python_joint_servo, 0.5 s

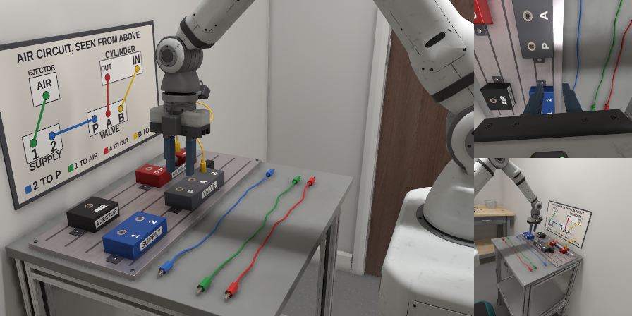R joints -3 32 103 8 46 83, 590 55 128, -1 10 -99, -100 -7 0, 32. Torso joints 544. Base. Camera 110 782 495, 41 -84 -37, -90 -43 -1
arm.servo_j([-0.059, 0.557, 1.794, 0.145, 0.798, 1.454])
arm.gripper.move(0.032)
torso.move(0.544)
base.move(0.000, 0.000, 0.000)

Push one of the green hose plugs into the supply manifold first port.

arm.servo_j([-0.104, 0.472, 2.087, 0.773, 0.720, 0.986])
